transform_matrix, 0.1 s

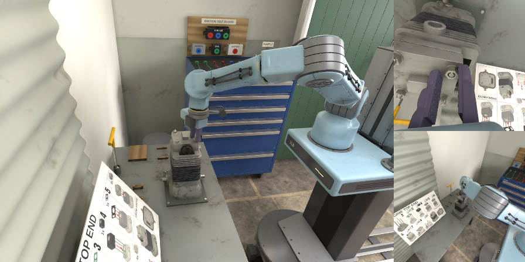R 598 -9 255, 0 0 -100, -44 90 0, 22. Camera 746 663 691, -18 -84 -51, -98 18 5
matrix: -0.896 -0.445 -0.003 0.598 -0.445 0.896 -0.001 -0.009 0.003 0.000 -1.000 0.255; gripper: 0.022

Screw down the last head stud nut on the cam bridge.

matrix: -0.644 -0.765 -0.001 0.595 -0.765 0.644 -0.002 -0.011 0.002 0.000 -1.000 0.255
